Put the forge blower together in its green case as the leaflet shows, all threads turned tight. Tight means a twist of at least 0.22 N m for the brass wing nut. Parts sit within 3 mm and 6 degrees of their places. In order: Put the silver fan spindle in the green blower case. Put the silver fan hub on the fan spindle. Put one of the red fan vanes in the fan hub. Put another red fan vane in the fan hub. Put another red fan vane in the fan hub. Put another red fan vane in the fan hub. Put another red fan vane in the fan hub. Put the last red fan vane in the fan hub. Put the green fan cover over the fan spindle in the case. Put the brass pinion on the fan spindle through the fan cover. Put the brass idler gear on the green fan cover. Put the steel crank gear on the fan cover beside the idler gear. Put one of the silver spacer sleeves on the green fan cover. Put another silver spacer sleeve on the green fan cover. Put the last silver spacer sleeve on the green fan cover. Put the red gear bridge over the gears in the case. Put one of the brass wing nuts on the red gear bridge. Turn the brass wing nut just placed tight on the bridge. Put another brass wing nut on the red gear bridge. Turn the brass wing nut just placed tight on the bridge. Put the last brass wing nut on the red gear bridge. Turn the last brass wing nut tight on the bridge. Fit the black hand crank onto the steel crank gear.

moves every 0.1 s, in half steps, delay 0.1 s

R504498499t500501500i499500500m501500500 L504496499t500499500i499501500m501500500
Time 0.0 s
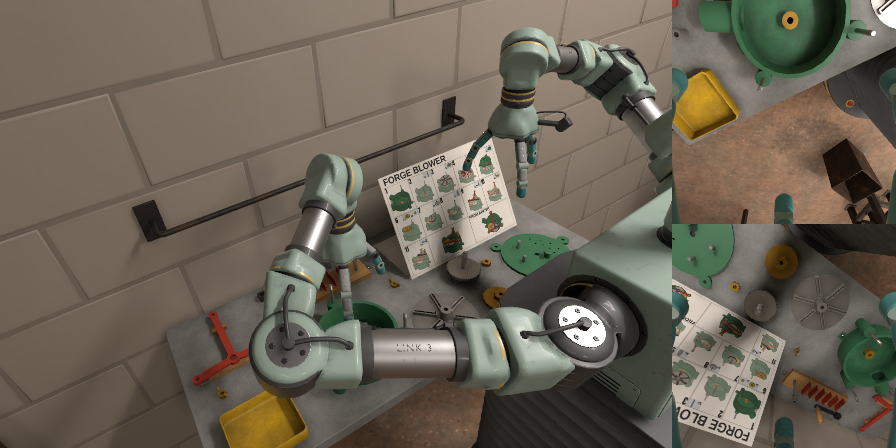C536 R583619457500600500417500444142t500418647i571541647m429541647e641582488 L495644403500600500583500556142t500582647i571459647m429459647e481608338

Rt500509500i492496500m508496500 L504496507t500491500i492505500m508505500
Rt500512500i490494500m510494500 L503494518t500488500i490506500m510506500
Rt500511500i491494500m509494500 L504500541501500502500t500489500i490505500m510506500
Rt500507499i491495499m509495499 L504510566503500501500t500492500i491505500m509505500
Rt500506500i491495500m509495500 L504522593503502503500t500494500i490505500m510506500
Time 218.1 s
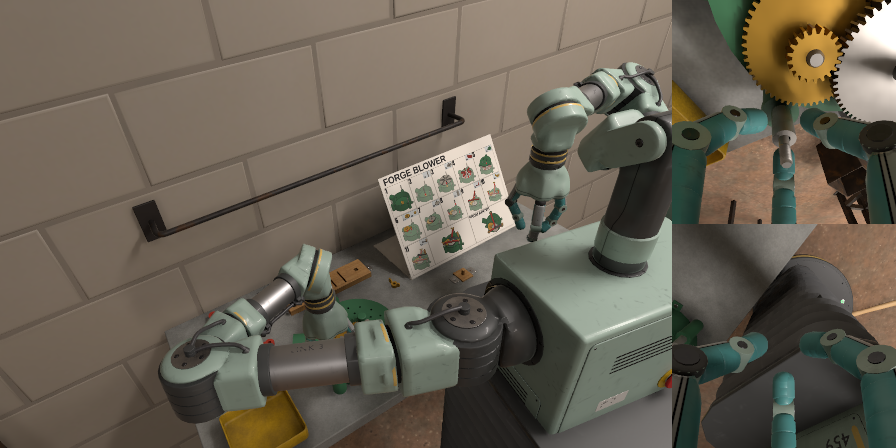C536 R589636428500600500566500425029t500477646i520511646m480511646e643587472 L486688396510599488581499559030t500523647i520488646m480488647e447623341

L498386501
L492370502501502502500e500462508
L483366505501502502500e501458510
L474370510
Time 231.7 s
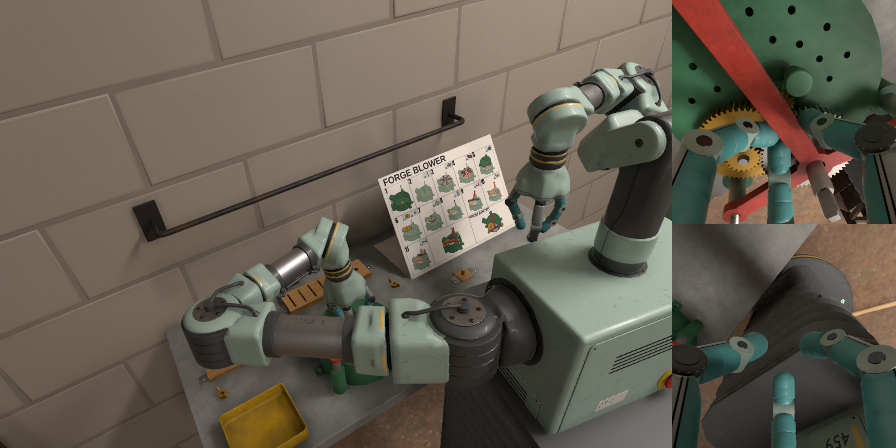C536 R589636428500600500566500425029t500477646i520511646m480511646e643587472 L497687418516599496585489552014t500522648i507491643m492491643e447625363

Lt500503499i504498500m496498500
Lt500505499i509496501m492497501
Lt500504500i511497503m491497503
Lt500501500i510498503m492498503
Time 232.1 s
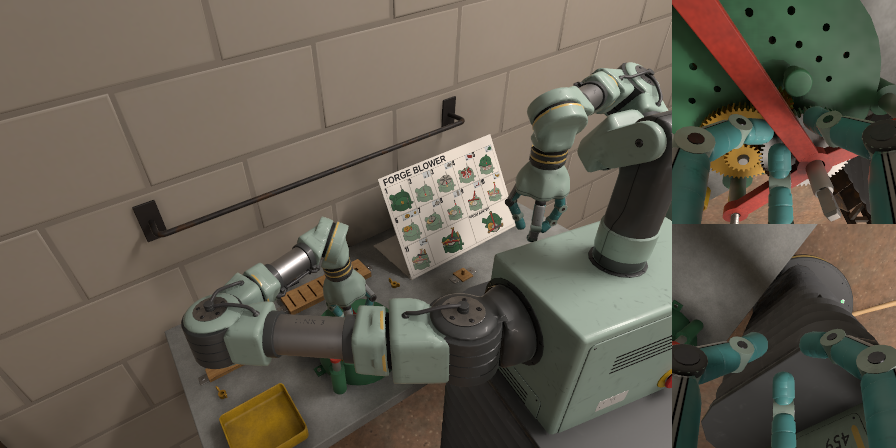C536 R589636429500600500566500425029t500477646i520511646m480511646e643587472 L497687418516599496585489552026t500526647i513488643m486488644e447625363

Lm494499502
Li504500501m496500501
hold
hold
L501486497
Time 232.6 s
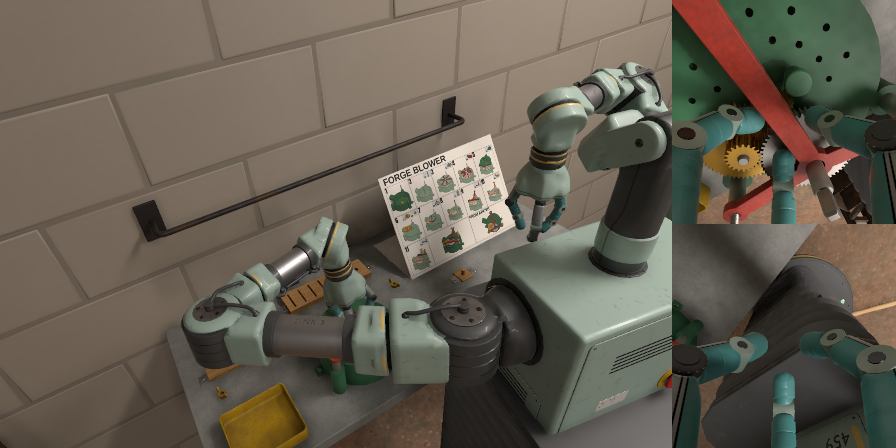C536 R589636428500600500566500425029t500477646i520511646m480511646e643587472 L497687418516599496585489552035t500526647i522487646m478487646e447625363

L501468497
L497454497501496502500
L487448493499490503500
L464458486497482503500
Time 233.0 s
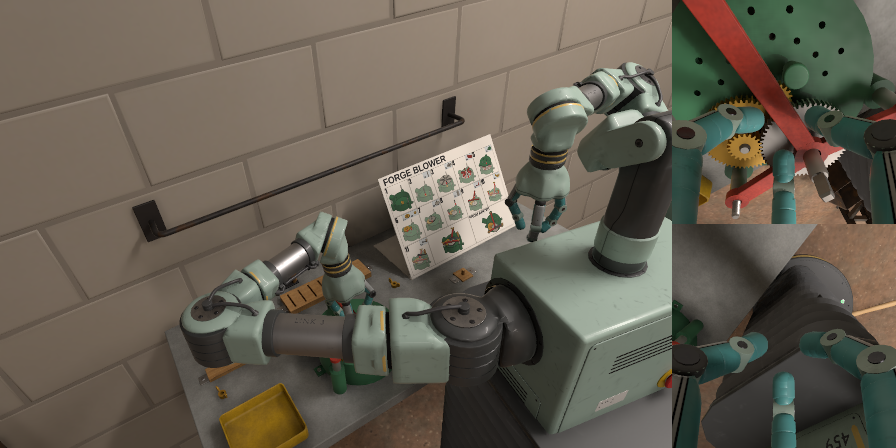C536 R589636429500600500566500425029t500477646i520511646m480511646e643587472 L497683418515599496584489553035t500526647i522487646m478487646e447624363

L435474479497472505500
L404494467495458506500
L376512457494444508500
L359526452493430511500
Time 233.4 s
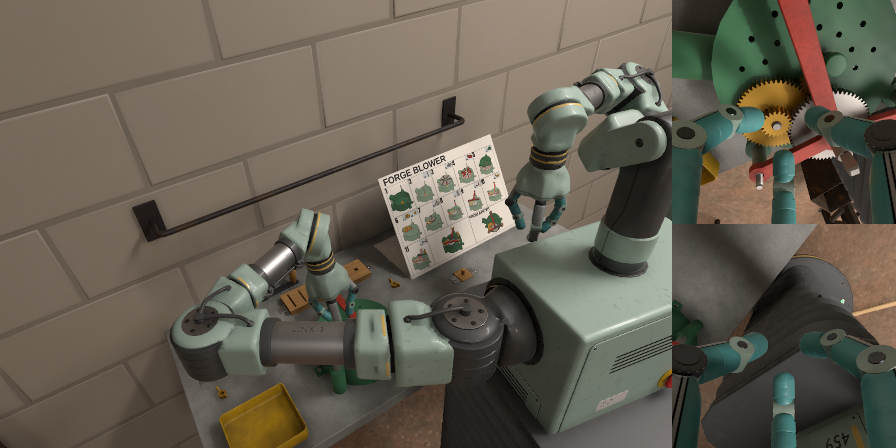C536 R589636429500600500566500425029t500477646i520511646m480511646e643587472 L486679415514599497575492566035t500526647i522487646m478487647e447621356

L352534448493422513500
L350538449493416513500
L347538447494414514500
L347538447494414514500
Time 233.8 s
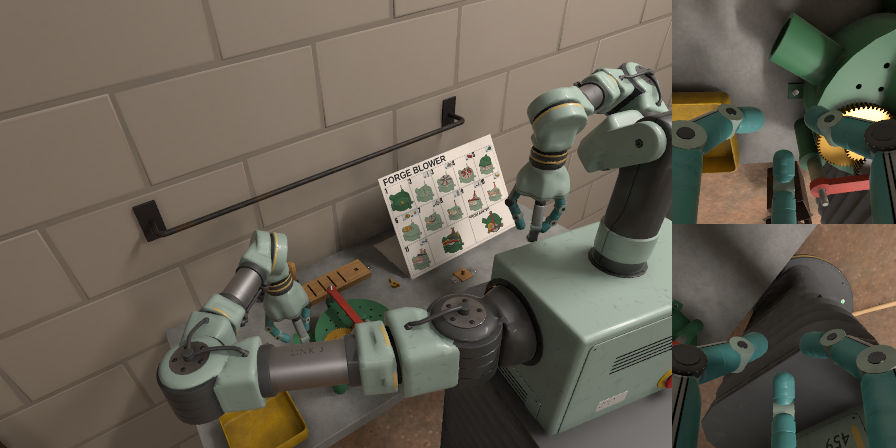C536 R589636428500600500566500425029t500477646i520511646m480511646e643587472 L462685408510600498541498591035t500526647i522487646m478487647e447623340

L347538447496416514500
L349542447497418511500
L352544450499424511500
L366548454499432511500
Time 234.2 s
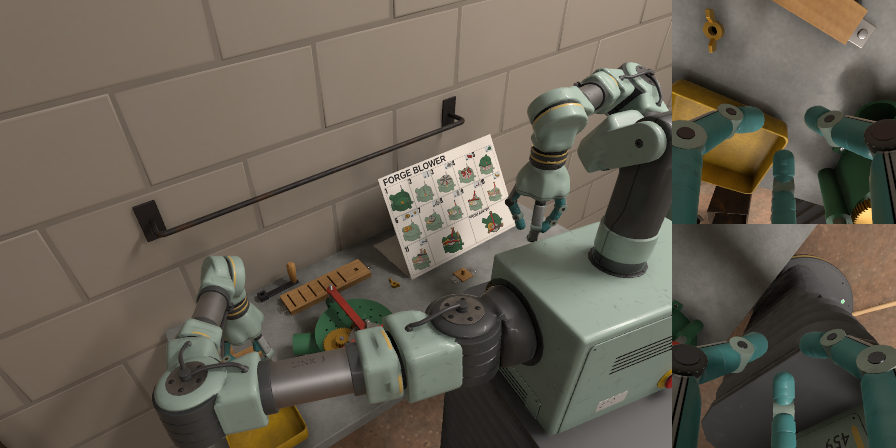C536 R589636428500600500566500425029t500477646i520511646m480511646e643587472 L438692400504600498496502600035t500526647i522487646m478487647e448623332

L389552461500444508500
L420554471500460508500
L452552481502474506500
L478542490501486504500
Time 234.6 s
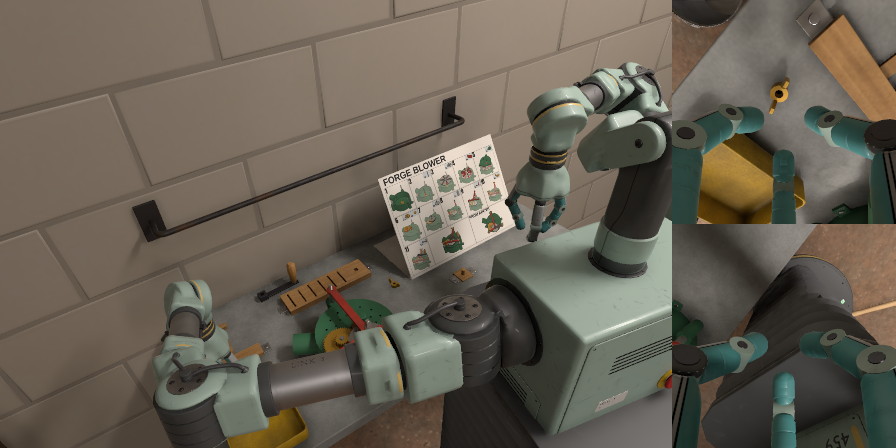C536 R589636428500600500566500425029t500477646i520511646m480511646e643587472 L420700394501600499467501594035t500526647i522487646m478487647e449624332

L492524496
hold
hold
hold
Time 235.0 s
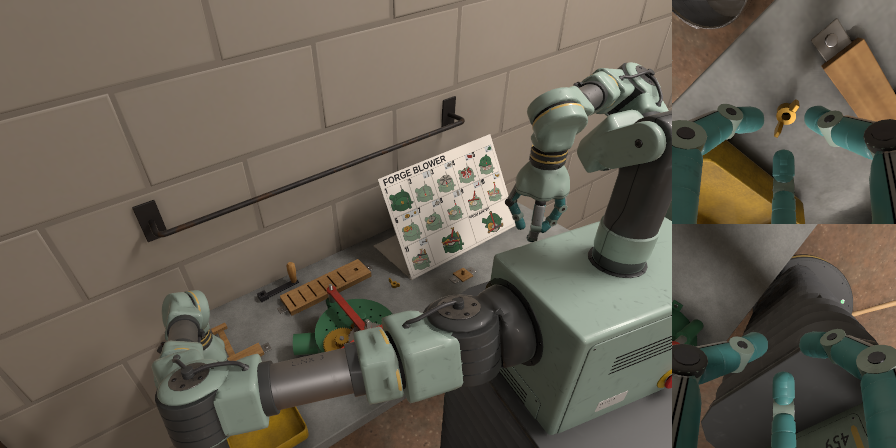C536 R589636428500600500566500425029t500477646i520511646m480511646e643587472 L418705393500600500463500593035t500526647i522487646m478487647e448625333

hold
L504508501
L505518503
L505526503
L504528501
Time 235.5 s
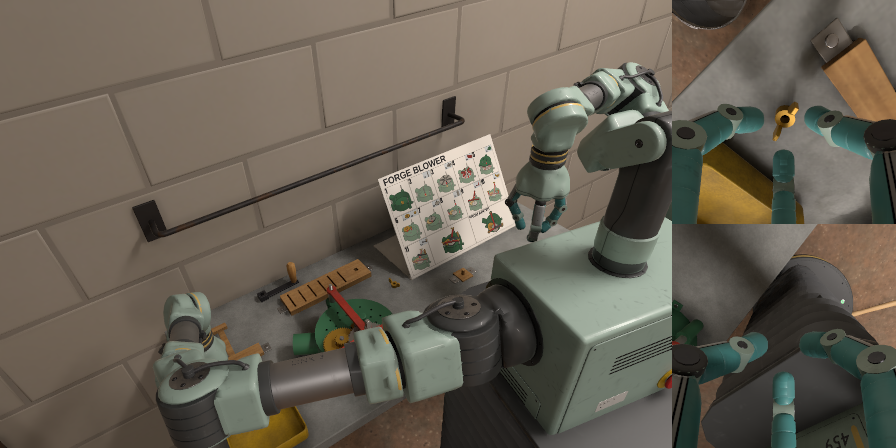C536 R589636428500600500566500425029t500477646i520511646m480511646e643587472 L419707394500600500463500593035t500526647i522487646m478487647e448626333

L502528499
L504526499
L502518499
hold
